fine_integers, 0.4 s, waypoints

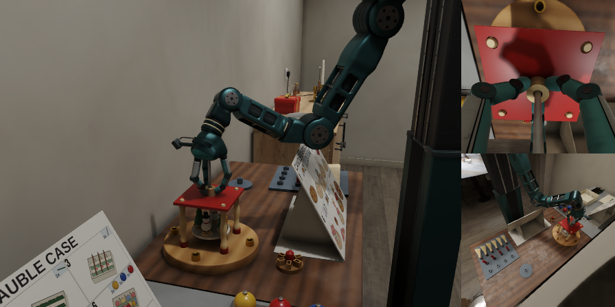R 519 159 188, 1 -1 -100, -62 -78 1, 23, tips 0 -20 152, 17 10 152, -18 10 152. Base. Camera 341 1203 612, 11 -95 -29, -99 -11 -1
51875,15940,18773,29587,-10289,157,2341,0,-2009,15211,1654,955,15241,-1805,1042,15170,0,0,0

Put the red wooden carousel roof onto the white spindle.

51832,15948,18350,29599,-10287,183,864,0,-307,14410,-347,-345,14140,93,-157,14066,-4,0,-2
